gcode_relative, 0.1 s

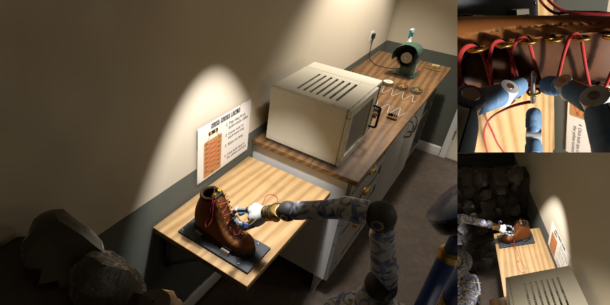R 638 10 943, 82 -7 -56, 40 -63 67, 25, tips 0 -15 147, 13 7 147, -26 15 147. Base. Camera 128 1117 2038, 38 -75 -54, -88 -48 5

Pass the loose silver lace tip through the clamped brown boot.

G91 G1 X0.0 Y0.0 Z0.0 A0.0 B0.0 C0.0 S24.4
